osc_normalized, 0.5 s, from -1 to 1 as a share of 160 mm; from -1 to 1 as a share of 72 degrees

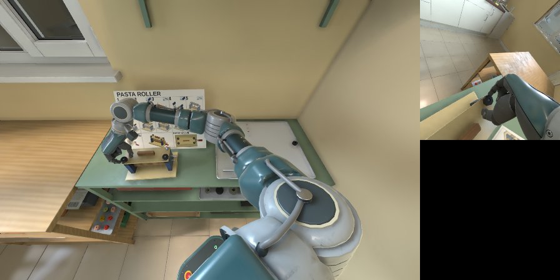R 581 28 121, 0 -3 -100, 8 100 -3, 18, tips 15 24 124, 15 70 125, 7 44 68, -10 40 61, -22 40 55. Base. Head -39 50. Camera 114 -52 618, 50 -40 -77, -63 -78 0

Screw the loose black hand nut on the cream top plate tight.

[0.019, -0.001, 0.016, 0.007, 0.012, 0.624, 0.75, 0.000, 0.048, 0.000, 0.000, 0.006, 0.001, 0.000, -0.004, 0.029, 0.001, 0.001, 0.029, 0.003, 0.001, 0.012, 0.000, 0.000, 0.001, 0.000, 0.000]
